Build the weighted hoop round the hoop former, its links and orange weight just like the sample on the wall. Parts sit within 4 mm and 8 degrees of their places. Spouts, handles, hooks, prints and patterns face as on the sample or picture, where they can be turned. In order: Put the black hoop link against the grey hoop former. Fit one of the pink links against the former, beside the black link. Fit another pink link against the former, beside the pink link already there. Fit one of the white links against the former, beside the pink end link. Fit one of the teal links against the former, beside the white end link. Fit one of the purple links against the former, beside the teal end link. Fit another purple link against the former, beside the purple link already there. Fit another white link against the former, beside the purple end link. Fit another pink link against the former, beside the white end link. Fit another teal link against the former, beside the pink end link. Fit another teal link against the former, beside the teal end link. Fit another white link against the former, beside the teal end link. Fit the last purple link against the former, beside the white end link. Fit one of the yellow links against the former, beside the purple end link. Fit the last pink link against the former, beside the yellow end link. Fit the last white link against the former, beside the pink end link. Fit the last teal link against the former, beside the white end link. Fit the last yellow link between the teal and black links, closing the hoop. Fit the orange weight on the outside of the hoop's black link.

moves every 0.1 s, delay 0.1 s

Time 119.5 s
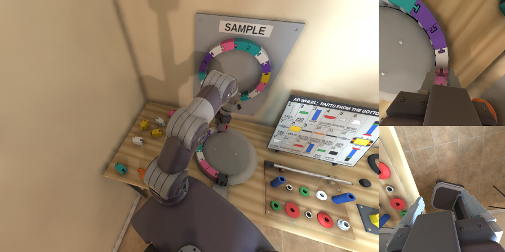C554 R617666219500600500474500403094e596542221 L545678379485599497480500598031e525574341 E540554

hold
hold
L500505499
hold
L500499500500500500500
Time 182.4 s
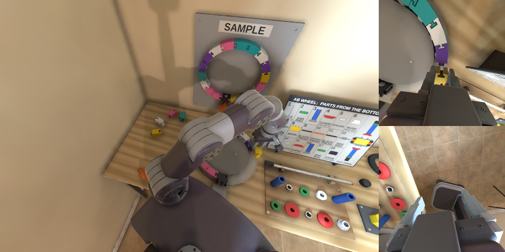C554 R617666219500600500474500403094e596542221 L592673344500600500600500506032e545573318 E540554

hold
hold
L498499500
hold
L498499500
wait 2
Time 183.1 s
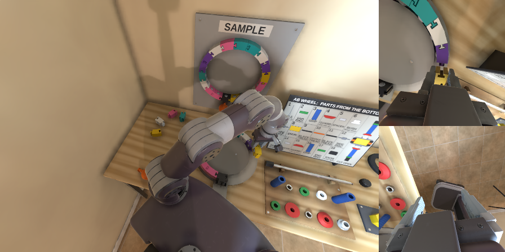C554 R617666219500600500474500403094e596542221 L592673344500600500600500506032e545573318 E540554

L499500501500499500500
L499501502500498500500
L499500502500497500500
L498500502
L498501501
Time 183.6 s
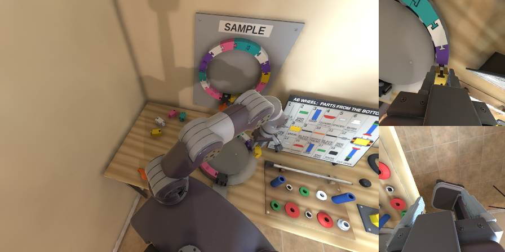C554 R617666219500600500474500403094e596542221 L592674345499600500600501509032e545574318 E540554

L499502500
L499503500
L499503500500500499500
hold
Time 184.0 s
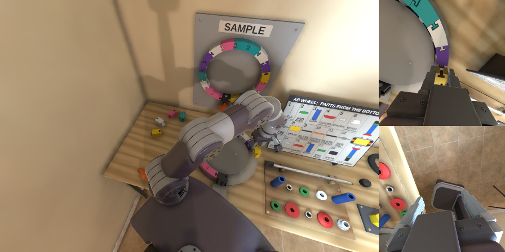C554 R617666219500600500474500403094e596542221 L592675345499600500600501510032e545574319 E540554

hold
L499502500
L498503500
L497503499500502500500
L495503497500504500500
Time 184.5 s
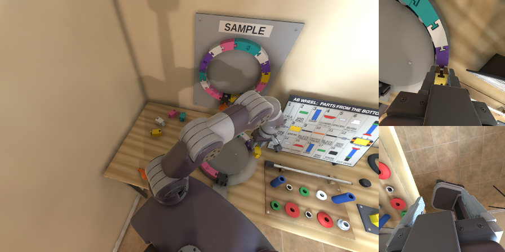C554 R617666220500600500474500403094e596542221 L592675346500600500600500509031e545574319 E540554

L495506497
L496509498
L497514499
L497518499
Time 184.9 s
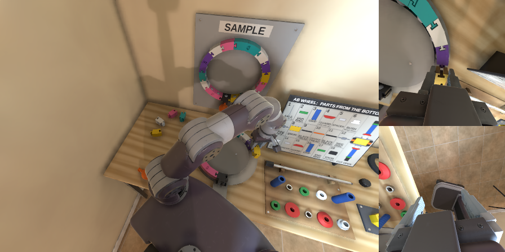C554 R617666220500600501474501403094e597542222 L592675345501600501600499506032e545574319 E540554

L497519500
hold
hold
hold
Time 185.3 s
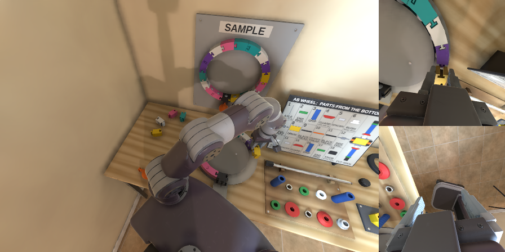C554 R617666220500600501474501403094e597542222 L592676346501600500600499506031e546575320 E540554

L496523502
L496527502
L496522502
L498503502
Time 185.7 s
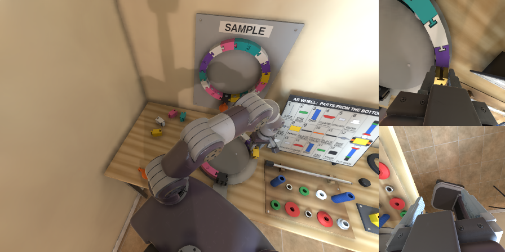C554 R617666220500600501474501403094e596542222 L592679345500600500600500506032e546577320 E540554

L498500501
hold
hold
hold
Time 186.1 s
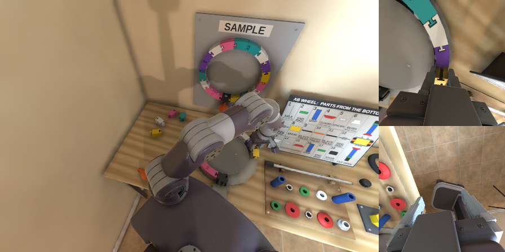C554 R617666219500600500474500403094e596542221 L591679345500600500600500506031e546576319 E540554

L498497500
L498494500
L499491500
L499490497
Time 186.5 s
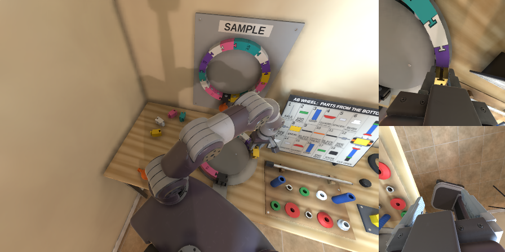C554 R617666219500600500474500403094e596542221 L591677344500600500600500506031e545575319 E540554

L498493492
L497497488
L496503486
L496507487
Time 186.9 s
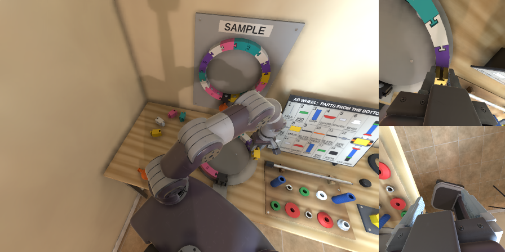C554 R617666219500600500474500403094e596542221 L590677340500600501600500506031e545573316 E540554

L496510490
L496512494
L496514498
L496514502
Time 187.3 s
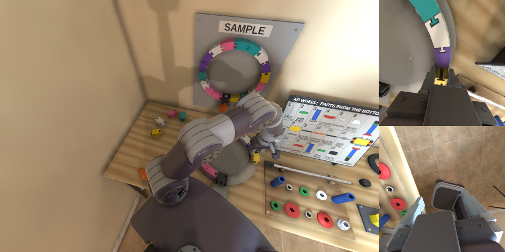C554 R617666220500600500474500403094e596542222 L590679339501600501600499505031e546574316 E540554

L497517504
L497520505
L497521506
L496522506
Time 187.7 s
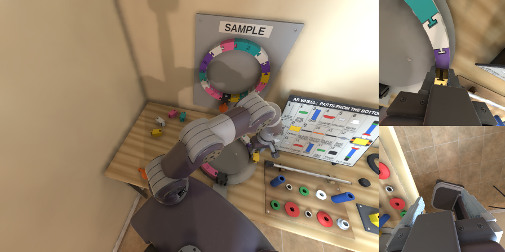C554 R617666220500600501474501403094e597542222 L591680340501600499600499505031e547576318 E540554

L495522506
hold
hold
hold
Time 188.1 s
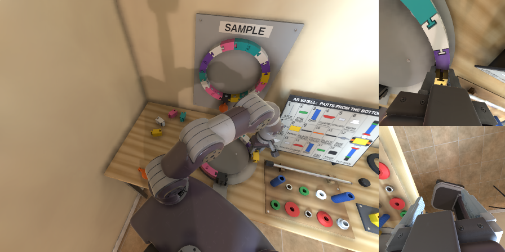C554 R617666220500600501474501403094e597542223 L591680341501600499600499506031e547576319 E540554

L497515503
L498509502
L499505503
L499501504
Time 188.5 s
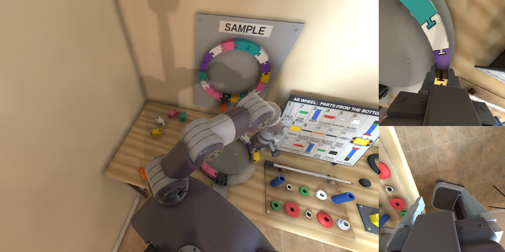C554 R617666220500600500474500403094e596542222 L591680340500600499600500506031e546576318 E540554

L498500507
L498499509501501500500
L498499508
L499499506
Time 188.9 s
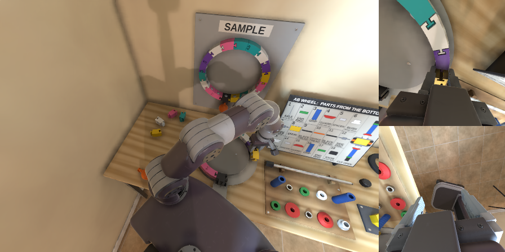C554 R617665219500600500474500403094e596542221 L590680343500600499600500505031e546576319 E540554

L499500504502501501500
L499500501
L499500499
L499500498
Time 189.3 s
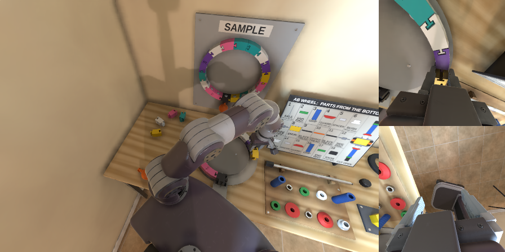C554 R617666219500600500474500403094e596542221 L591680343500600500600500504031e546577319 E540554

hold
hold
hold
L499500499500500500515
hold
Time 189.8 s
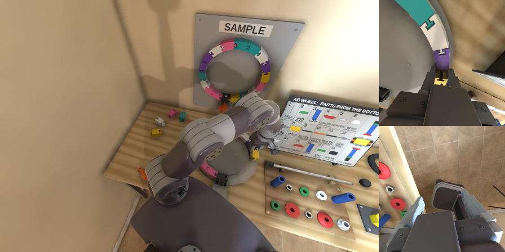C554 R617666219500600500474500403094e596542221 L591680343500600500600500504040e546577318 E540554

hold
hold
hold
hold
L499485500
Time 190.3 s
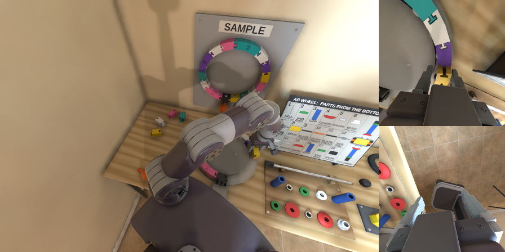C554 R617666219500600500474500403094e596542221 L591680343499600500600501504046e546577318 E540554

L498473501
L493475502
L487486504
L485498505500500500500
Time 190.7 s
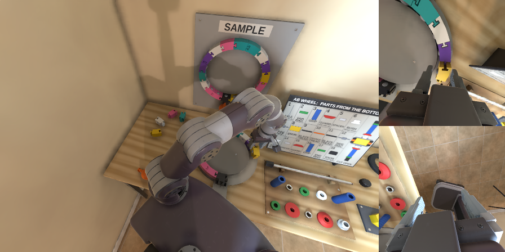C554 R617666219500600500474500403094e596542221 L588672344500600500600500504046e542570318 E540554

L487506504
L492505502
hold
hold
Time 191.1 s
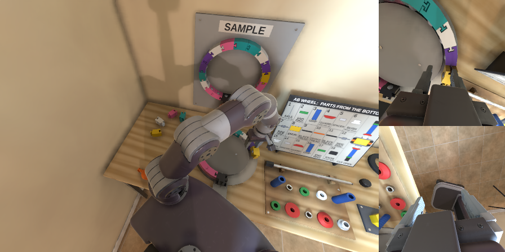C554 R617666219500600500474500403094e596542221 L585673345500600500600500504046e541570319 E540554

hold
L499501500
L499503500
L499505500
L499505500
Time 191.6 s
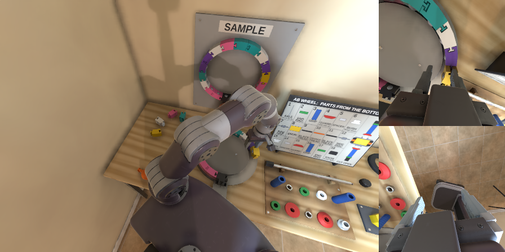C554 R617666219500600500474500403094e596542221 L585674345500600500600500504046e542570319 E540554

L498505500
L498507499
L498509499
L497511499
